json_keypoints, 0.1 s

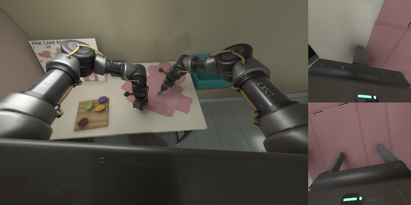R 627 -30 18, 13 35 -93, 93 -36 0, 100. L 447 105 13, -10 4 -99, 93 -36 -10, 0. Base. Head 3 60. Camera 116 3 681, 50 3 -87, 5 -100 0
{"right": {"points": [610.7, -71.5, 129.1, 570.7, -8.1, 17.8, 682.7, -51.0, 17.8]}, "left": {"points": [458.7, 100.6, 132.4, 456.4, 101.6, 12.0, 437.9, 108.8, 14.1]}, "base": [0.0, 0.0, 0.000], "head": [0.050, 1.049]}

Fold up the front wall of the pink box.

{"right": {"points": [610.8, -72.0, 117.8, 570.7, -8.6, 6.6, 682.7, -51.7, 6.4]}, "left": {"points": [467.6, 97.1, 129.9, 465.5, 98.0, 9.5, 446.5, 105.3, 11.6]}}
